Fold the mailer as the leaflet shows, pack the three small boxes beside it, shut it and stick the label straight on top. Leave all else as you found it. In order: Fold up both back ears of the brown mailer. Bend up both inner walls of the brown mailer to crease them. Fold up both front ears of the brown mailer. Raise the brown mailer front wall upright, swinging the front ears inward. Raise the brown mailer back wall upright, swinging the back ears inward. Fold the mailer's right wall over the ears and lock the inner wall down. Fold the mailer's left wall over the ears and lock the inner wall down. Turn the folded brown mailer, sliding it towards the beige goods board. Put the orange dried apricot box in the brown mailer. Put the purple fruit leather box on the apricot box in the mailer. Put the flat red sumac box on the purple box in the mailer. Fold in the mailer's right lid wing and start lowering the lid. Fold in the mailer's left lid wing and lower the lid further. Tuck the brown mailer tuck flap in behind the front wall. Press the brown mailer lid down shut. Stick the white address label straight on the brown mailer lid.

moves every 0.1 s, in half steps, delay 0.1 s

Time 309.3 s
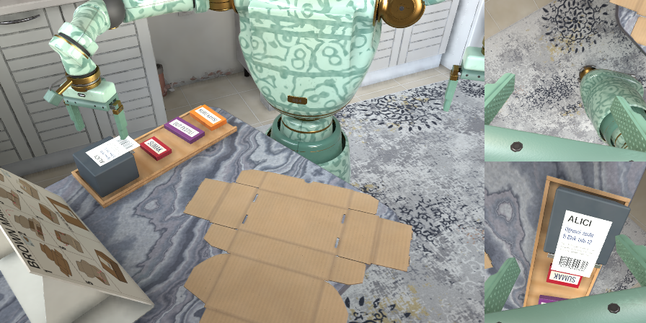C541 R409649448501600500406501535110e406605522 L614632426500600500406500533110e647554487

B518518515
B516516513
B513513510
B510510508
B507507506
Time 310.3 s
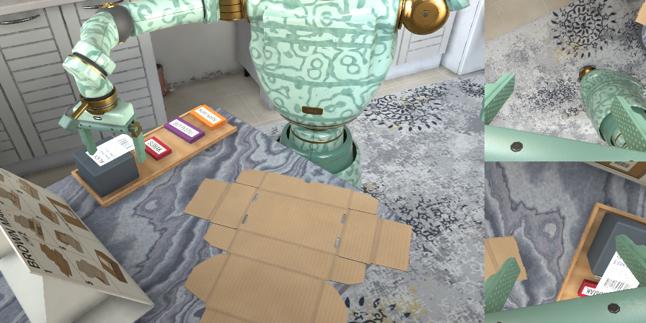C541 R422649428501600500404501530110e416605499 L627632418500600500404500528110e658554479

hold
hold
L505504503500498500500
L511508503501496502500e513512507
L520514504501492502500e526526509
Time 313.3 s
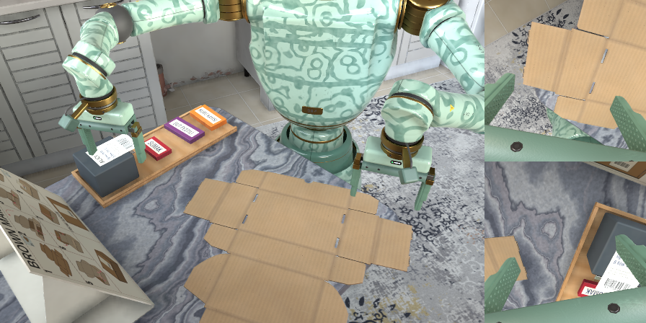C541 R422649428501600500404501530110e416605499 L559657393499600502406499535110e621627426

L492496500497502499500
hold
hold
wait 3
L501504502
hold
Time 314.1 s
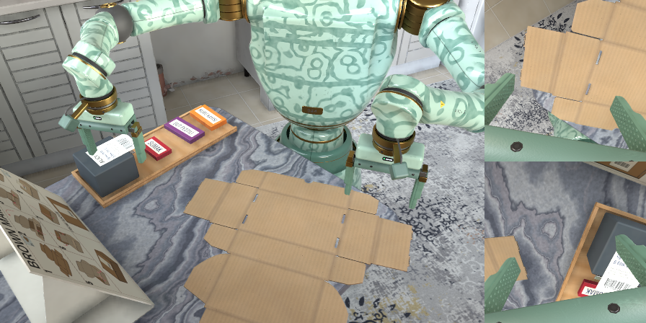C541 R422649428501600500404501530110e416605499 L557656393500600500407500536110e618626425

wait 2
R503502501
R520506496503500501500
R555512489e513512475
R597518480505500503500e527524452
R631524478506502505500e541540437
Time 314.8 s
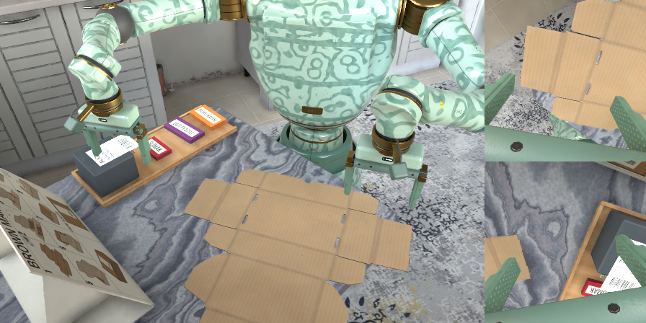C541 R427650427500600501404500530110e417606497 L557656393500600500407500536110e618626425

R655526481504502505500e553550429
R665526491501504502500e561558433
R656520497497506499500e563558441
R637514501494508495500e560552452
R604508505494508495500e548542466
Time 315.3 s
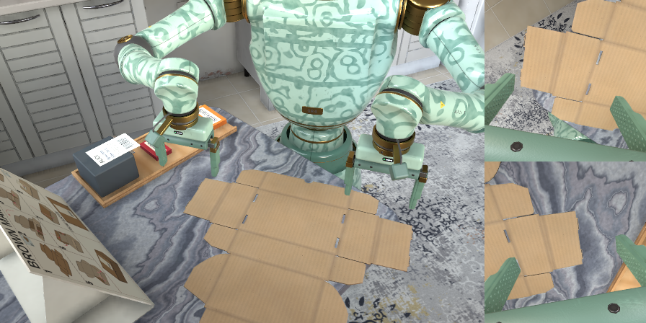C541 R464655422498600503405497532110e430620481 L557656393500600500407500536110e618626425

R564504505494506495500e532524482
R530502503e514508491
hold
hold
hold
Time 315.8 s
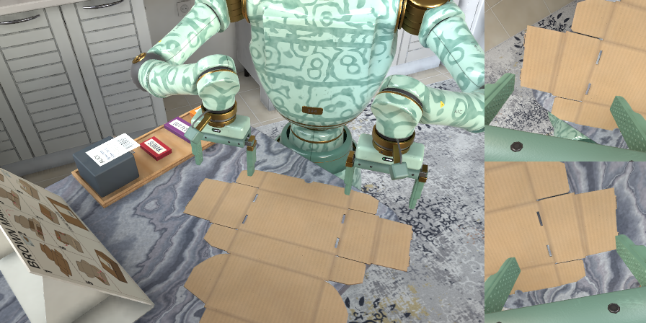C541 R480656423500600500407500536110e438627476 L557656394500600500407500536110e618626425

R491520490499500498460 L496522489501500504460e496506501
R482542476499500496460e506522505 L489546472502500508460e487526504
R475568462499500496460 L482570455503500510460
R469582453496500495470 L479582446502500512466
R466588452496502493500 L478586444502500514500
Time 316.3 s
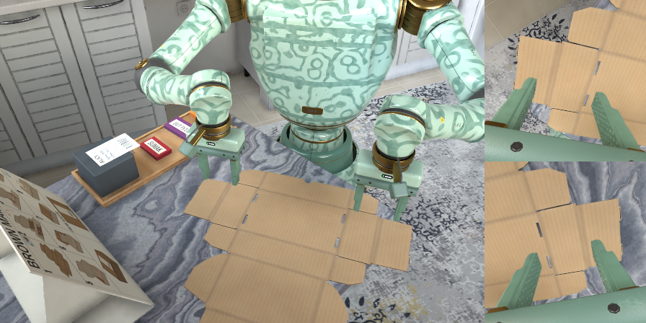C541 R477664418502600500407502536058e439632477 L555664388496600502407496536065e614632426

R466588452496502495500 L479586446502502514500
R470584459497500497500 L480584450502502512500
R478576469497500497500 L485578459500500508500
R488558481 L492562473
R496540493 L496544489
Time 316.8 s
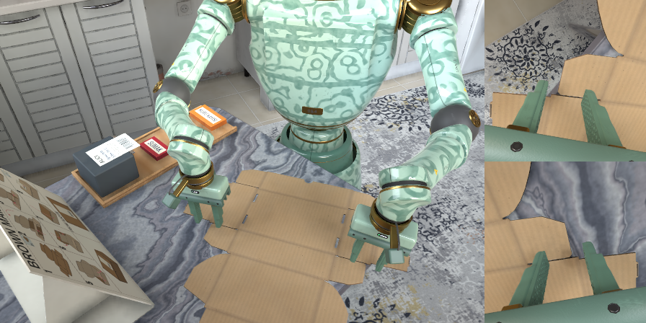C541 R469685407507600498407507537040e448645477 L550686376486599507408485536040e601642429

R500524500 L499526498
R500518500 L500518500498500501500
hold
hold
R514510498 L488504508
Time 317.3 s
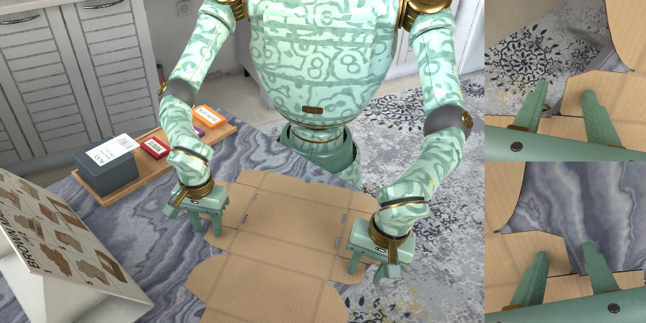C541 R468689406506600497407507537040e450646478 L550692375485599505408484536040e599643430

R525502494 L476498516
R531500492 L472500517
R523500493 L484498509
L493498504
hold
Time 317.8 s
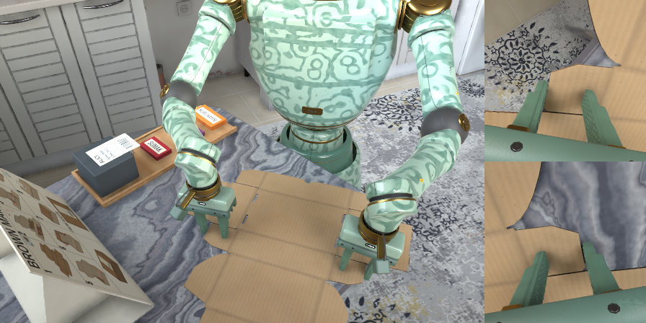C541 R472689405506600497407507537041e452646476 L546691377486599506408485536040e598644431

hold
R506500500 L494500502
hold
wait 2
R506496498 L494496502
R504490499 L494490502
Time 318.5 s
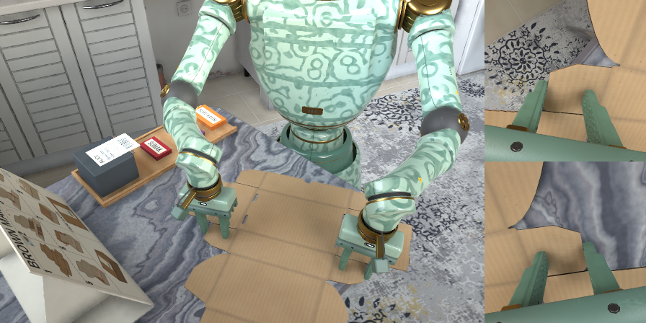C541 R472689405506600497407507537041e452646476 L545691377486599505408485536041e598644430

R506484500 L495484504
R508480500 L493480504
R511474496 L491474505
R513470496 L487470506
R517470495 L483472507
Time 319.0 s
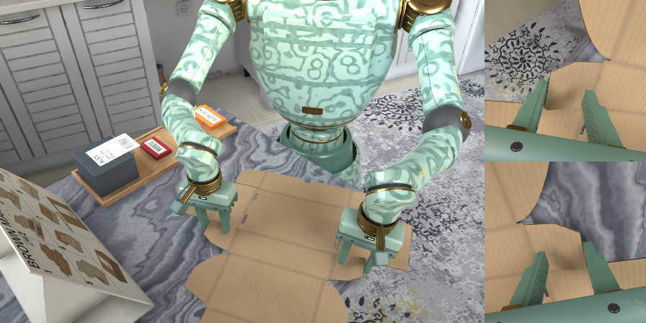C541 R473684404506600497407507537041e452644475 L545686377486599505408485536040e598642430

R515476495e508490491 L483478507
R499498503498500492500 L500500500
R480526508496500489500 L520524492
R474544510496500489500 L526542490
R483544507495500491500 L519544492
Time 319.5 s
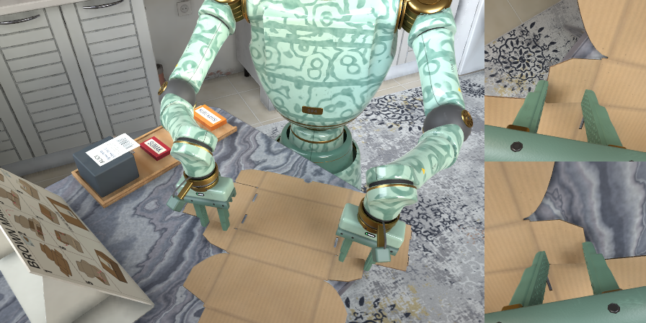C541 R472683405511599496408512537040e451644476 L545685377486599506408485536040e599641429

R499530503 L502530499
R511510496 L487510506
R517488493 L483490507
R515474493500500500500 L485476507
R521466493 L480466508
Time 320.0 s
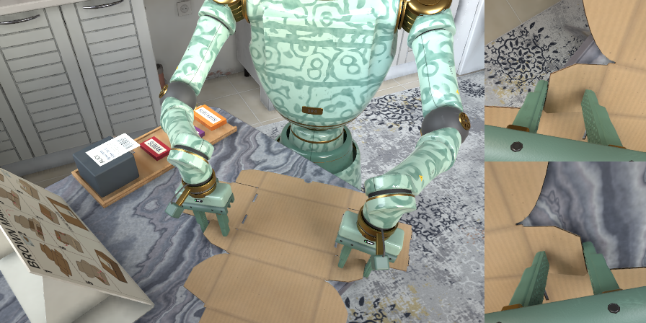C541 R473686404514599494408515537040e451647478 L545689377486599505408485536040e598643430

R529466491 L471466513
R542468487 L459468517
R551476482 L448476522
R555486481 L444486524
R557494480499500498500 L446494521501500504500
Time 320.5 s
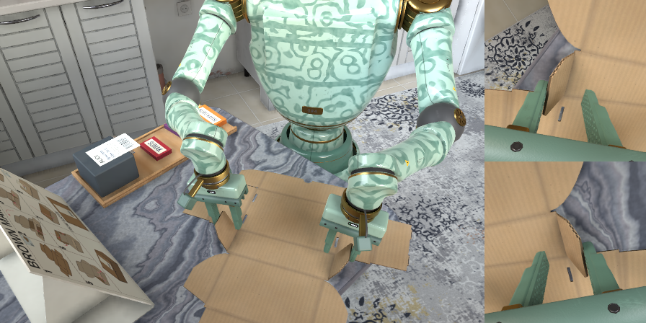C541 R482678401514599494408515537040e454642473 L536680381486599505408485536040e595640429

R553506481498500494500 L450506520502500508500
R547516483494500487500 L453516519504500513500
R538524486491500478500 L461524516508502520500
R528528489489500472500 L472528511510502526500
R515530495490500474500 L485530505511500528500
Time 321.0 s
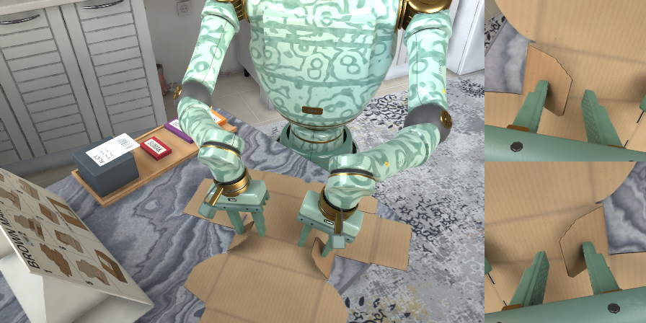C541 R493681396525596490411527536040e461643470 L524683386475596510411473536040e589641430

R506530498491500478500 L494530502510500524500
R500522500493500485500 L500520500505500515500
hold
hold
hold
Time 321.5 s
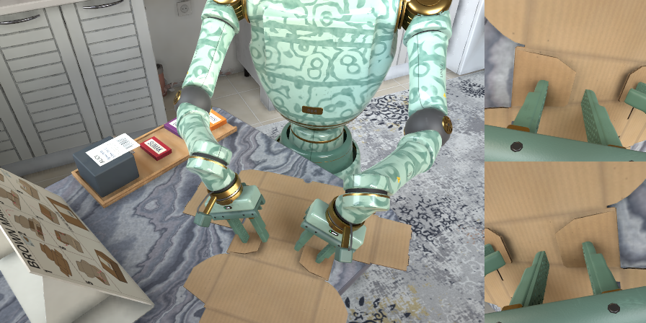C541 R495685396538591484415541534040e460649474 L523687386461591515415459534040e591645433

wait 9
R500502500501500502500 L502504499499500498500
R499490503502500506500 L503492501498500492500
R495476504505500511500 L506478500496500487500
R491466505508500519500 L510466499492500481500
R485464507510500524500 L516462497491498478500
R478462509509500529500 L523462493490498474500
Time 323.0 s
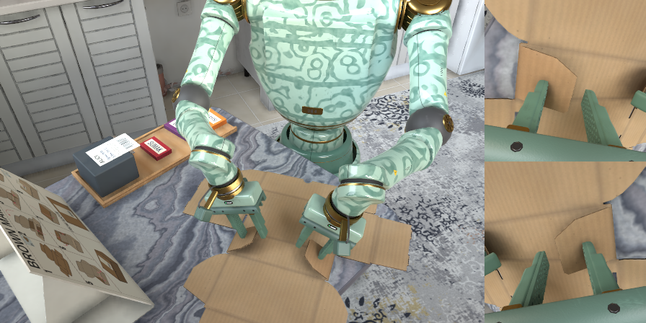C541 R494681396531594488413533535040e460646472 L524683386469594512412467535040e590643431

R472462511511500528500 L528464489489500472500
R466464513510498524500 L532466488490500476500e496470487
R464468518508498520500 L539470490492500480500e503476489
R461482531e471492509 L547482498496500487500e527490492
R457496545 L556494506
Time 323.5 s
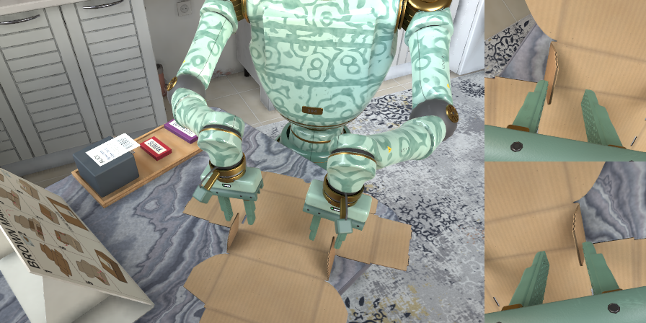C541 R486671400509599496407510536040e458636468 L531673383490599503407490536040e590636428

R450504562 L573504513
R441506573 L586506515
R441520579 L591516518503500501500
R441534581 L592528520503500503500
R447544579e444530576 L586538521504502505500e581532531
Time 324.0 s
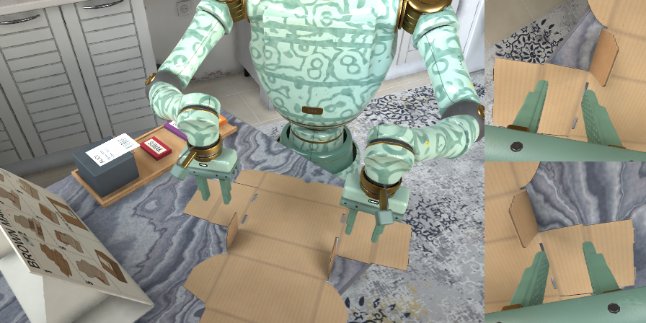C541 R473671415507600496407508536040e441641480 L551673385492600502407492536040e609639429

R449548579e453532577 L586544521502500506500
R454550573e461528577 L582548523504500507500
R458550566e470522572 L577548520504500507500
R471548542e486520550 L557548514
R487542519e501520525 L534544508501500502500
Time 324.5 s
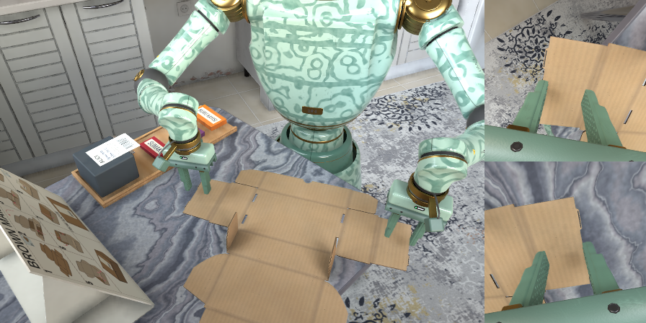C541 R461683434508600497407508536040e430649501 L572684390486599505408485536040e628648439

R497532503 L513534502
R500520500 L504524501
hold
R501506502
hold
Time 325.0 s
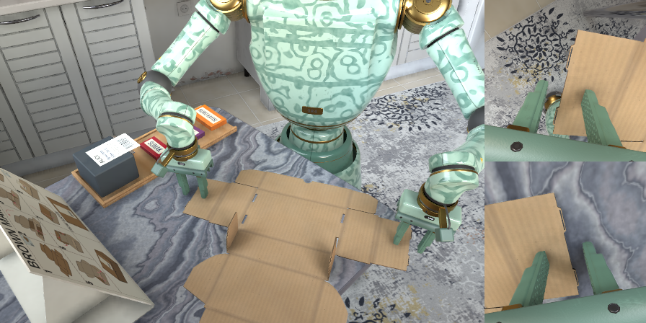C541 R459689437508600497407508536040e431653505 L577691391485599505408484536040e631652443

hold
L500502500
R503506501 L498502501
R511504496 L487502504
R523502493 L475502508
R525500492 L477502507
R519500494 L485502507
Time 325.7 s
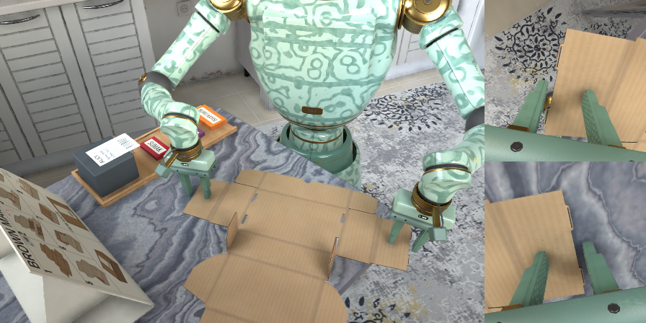C541 R462689436507600497407508536040e432653503 L574691392485599506408484536040e630652442

L493500504
R504502499
hold
hold
R504502499 L494502502
R506502498 L492502502
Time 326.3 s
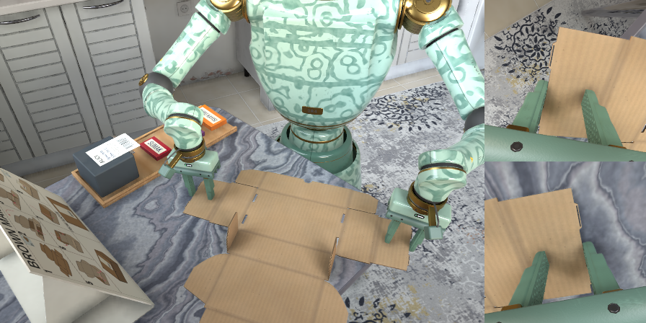C541 R463689435507600497407507536041e433653502 L573691393486599505408485536040e629652442

hold
R506502498499500498500
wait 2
R506496498 L495498504
R504492499 L495492504
R506484500 L495484504
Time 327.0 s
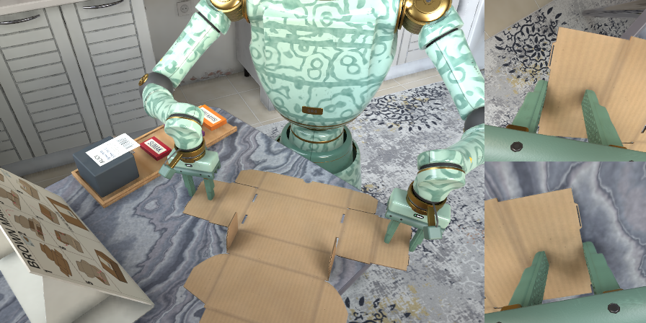C541 R463688435506600498407507537041e432652501 L573691393486599505408485536041e629652442

R508480500 L493480504
R511474496 L489476505
R515470495 L485472507
R519470494 L482472510
R517478495 L484478509
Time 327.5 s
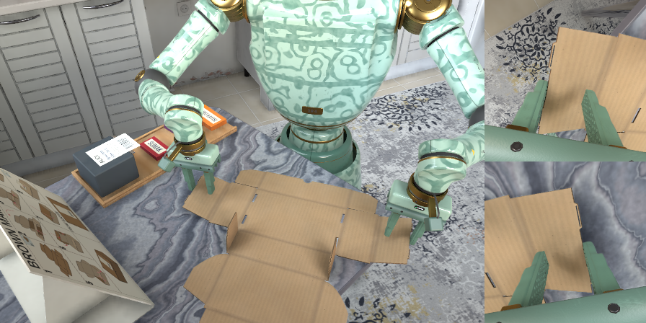C541 R464683435506600498407507537041e431649499 L572685393486599505408485536041e630649440

R501502502498500492500e500506508 L501500502
R482526510495500489500e500528534 L519526494
R476544512495500489500e503536543 L522544491e502524518
R483546507497500490500 L517548493e495526518
R500530500498500492500 L502530499
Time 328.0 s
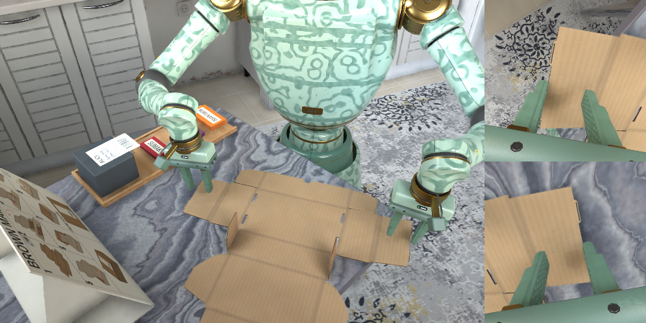C541 R462685436512599495408512537040e431652503 L573687393485599505408484536040e630650441

R511510496 L489510505
R515488495 L483488507
R517474495 L483474507
R525466492 L476466512
R534464489 L465466517
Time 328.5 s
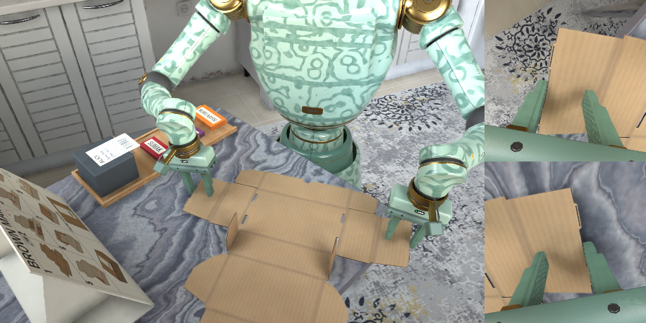C541 R463685435514599494408515537042e432653503 L572687393486599505408485536041e629650441

R550468485 L452470521
R562476478 L439480525
R572494476e531504459 L432496530
R562500477e533510465 L444498522
R550502485 L460500519
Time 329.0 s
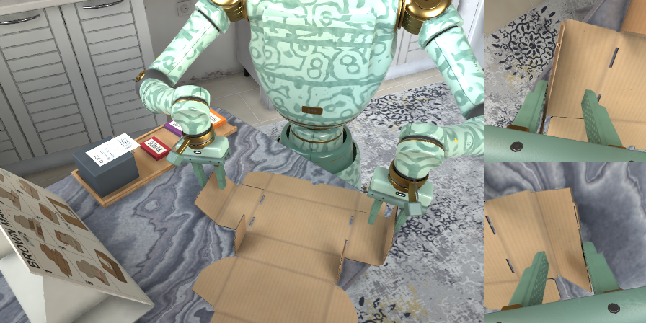C541 R473677431512599495408513537041e434647494 L562680397487599505408486536040e625646436

R527502494 L478500509
R503490501501500502500 L502488499499500496500
R482474510502500508500 L523474493497500490500e508472487
R461470516503500510500 L541470485497500490500
R450476520502500508500 L551476482498500492500
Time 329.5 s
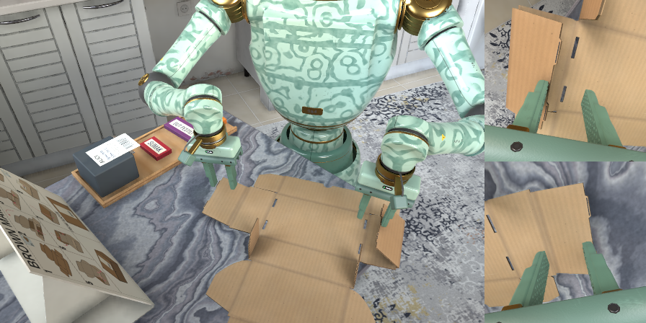C541 R477675430511599496408512537040e435645490 L559677398489599504408488536040e623644434

R464488513 L536488487
hold
R499502503
hold
hold
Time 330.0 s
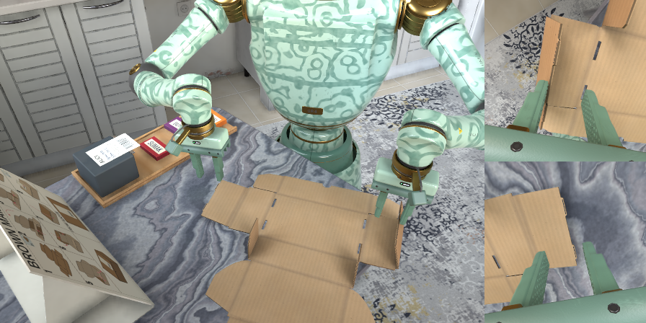C541 R470671433508600497407508537040e430641492 L566673396492600503407492537040e627641433

hold
R500504500
hold
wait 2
R498508501 L510518497
R496514499 L521532493
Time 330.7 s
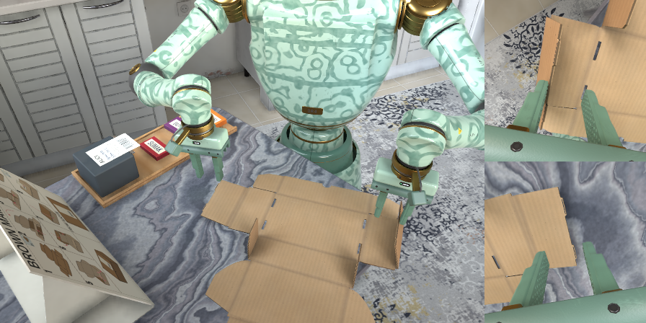C541 R470671432508600497407508537040e430641492 L566673396492600503407492537040e627641433

R492524496499498496500 L532544488
R487532493498498494500e511530515 L534550487498500501500e510530524
R485540492498500492500 L526544490e505528522
R487544492498500492500 L517534495500500500460
R489540493496500495500 L511518496
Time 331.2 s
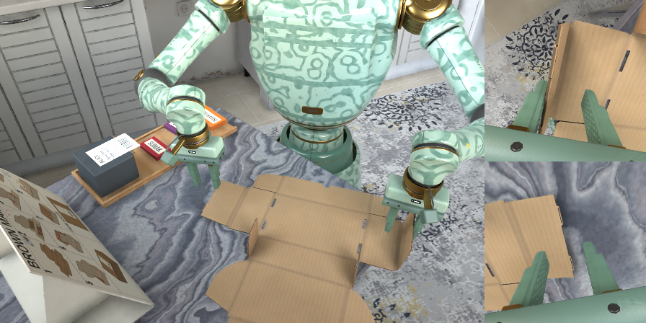C541 R468678431511599496408512536040e433647495 L572683393492600503407492537040e629647439

R494536494497498497500 L508508498
R499528496 L504502499
R500524500
R502520499 L492502496
R502518499 L484502495
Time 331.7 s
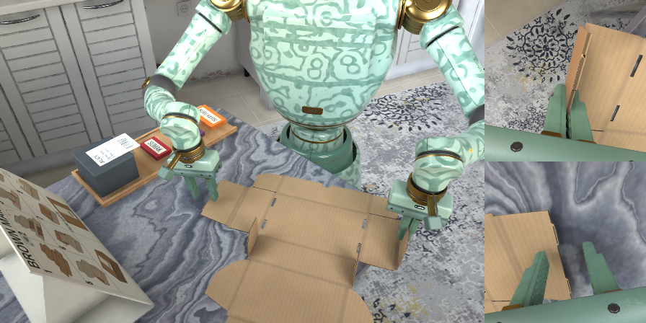C541 R466686430515599495408515535040e436653498 L574685392492600503407491537002e629648439

R502514499 L477502493
R503508501 L479502494
R503504501 L486500496
hold
hold
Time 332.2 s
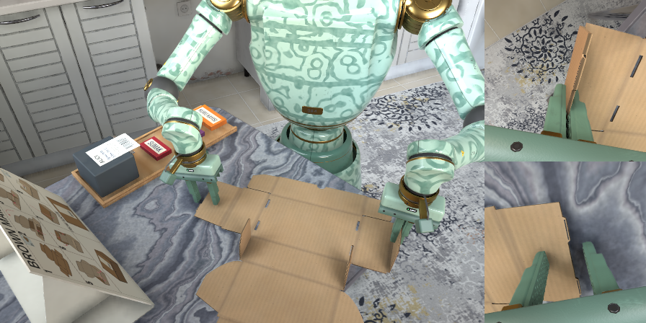C541 R467688430514599495408515535040e437655499 L570685391492600503407492537002e625648438

hold
R511502501500502500500
R521502500500504500500
R521500500500504500500
R512498498
R510488497
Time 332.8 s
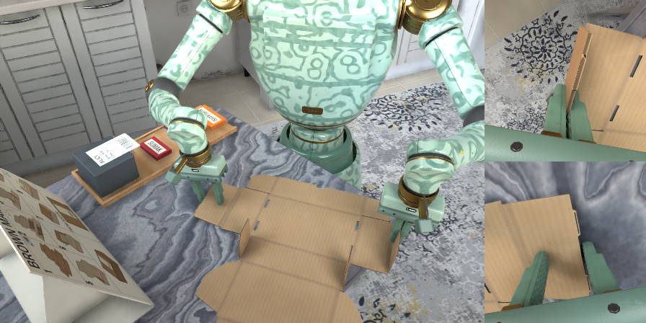C541 R470688429514599494408515537040e437655498 L569685391492600503407492537002e625648437

R513476496e499488484
R523468493 L498502501498500501500
R530466489
R543468484
R555474481
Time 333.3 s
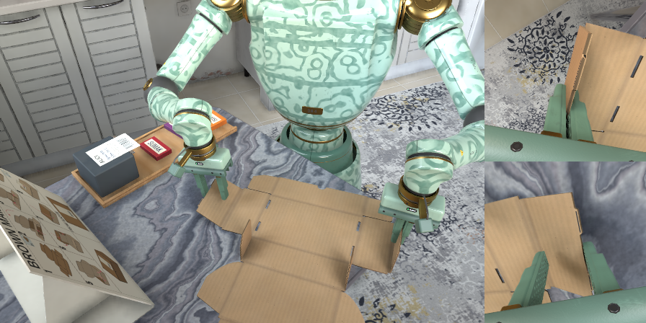C541 R473682428513599494408514537041e437651493 L570685391494600503407494537002e625648437

R562488478
R557496480e534498467
R540500488
R521500493 L497502503
R496488501501500504500
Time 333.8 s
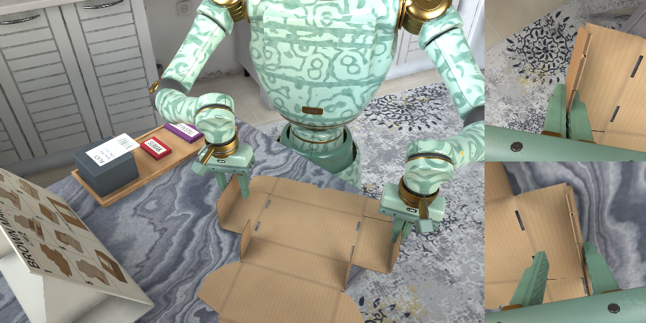C541 R485677423514599495408515537040e444649485 L570685391494600503407493537002e625648437

R478474509503500510500
R459470517503500510500
R450476520502500508500
R463488516
hold
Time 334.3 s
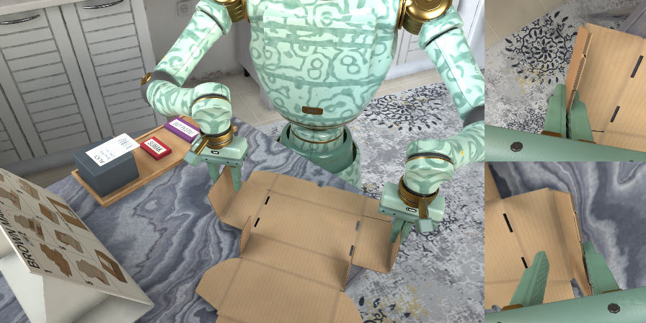C541 R479672426508600496408508538040e438642485 L570685391493600503407492537002e625648438

hold
hold
hold
R491496519 L501502504500500500538
R487492540e472492523 L505502509
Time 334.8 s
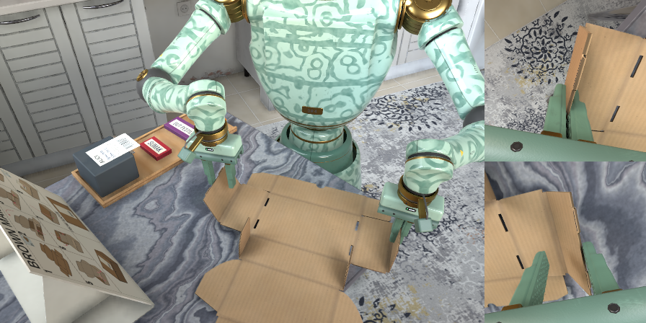C541 R477671426507600497408508538040e436642486 L569685391493600503407492537002e625648438

R509496562e471496528 L511500528
R542506573e481500520 L520500550
R568518569e500504506 L531500572
R578530555e519516492 L531504585
R565556534e531538499 L507510582
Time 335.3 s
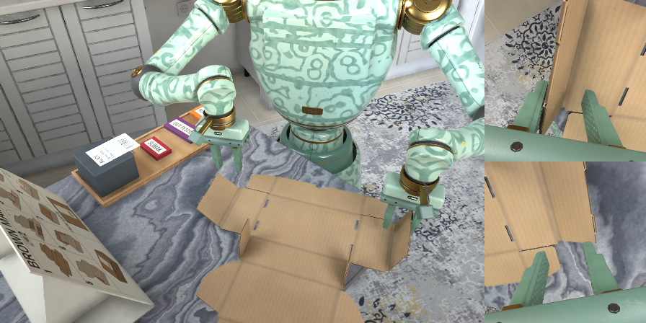C541 R483672441507600496408508538040e432642491 L573685400493600502407492537040e633649442

R541578517e534554515 L483518566
R516574505e526552523 L476526539
R505558503 L487532519
R502536499 L497528505
R500522500 L500518500
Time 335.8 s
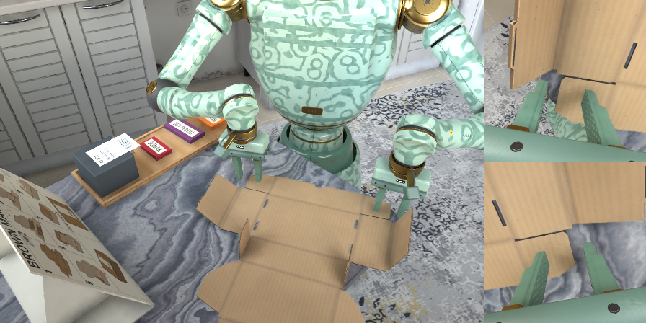C541 R493687445507600497408508538040e439654495 L572690414493600503407492537040e638652447

L500510500
hold
hold
R510504497 L492506509
R517502495 L484502515
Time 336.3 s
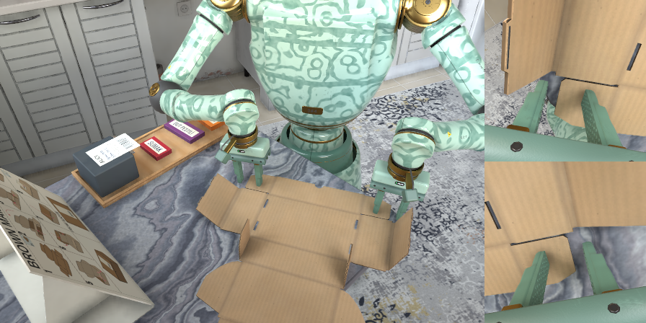C541 R493689445507600497408507537040e440656496 L572691414493600502407493537040e638652447

R520502492 L480500517
R517502493 L485502511
hold
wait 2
R504498499499498498500 L495498504
R504492499499496498500 L495492504501498502500
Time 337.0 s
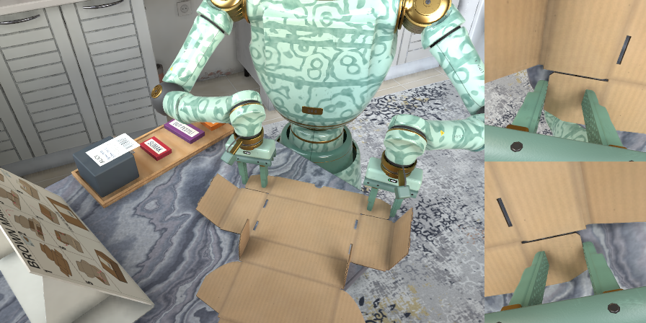C541 R496689444506600498408507538041e442656493 L569691416493600502407493537041e636653446

R504484501 L493484504e498492492
R506478500 L493480504
R510474497 L489474505
R513472496 L487472506
R517472495e504480478 L483472507
